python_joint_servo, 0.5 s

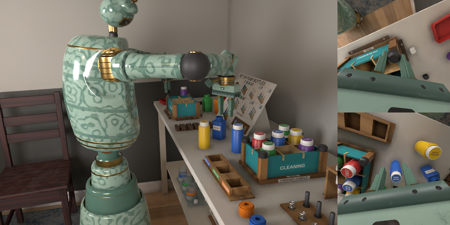R joints 99 44 -94 99 124 -105 59, 498 -215 991, 0 0 -100, -50 86 0, 40. L joints 84 87 -87 84 119 -95 -9, 393 593 938, 0 0 -100, 57 82 0, 31. Torso joints 326. Base. Camera 79 -1315 1325, 16 95 -27, 98 -17 -4
right.servo_j([1.732, 0.763, -1.649, 1.734, 2.165, -1.832, 1.021])
right.gripper.move(0.040)
left.servo_j([1.460, 1.515, -1.520, 1.473, 2.076, -1.655, -0.157])
left.gripper.move(0.031)
torso.move(0.326)
base.move(0.000, 0.000, 0.000)

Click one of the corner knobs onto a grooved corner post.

right.servo_j([1.732, 0.762, -1.650, 1.734, 2.165, -1.832, 1.022])
left.servo_j([1.432, 1.501, -1.532, 1.463, 2.053, -1.603, -0.174])
left.gripper.move(0.000)
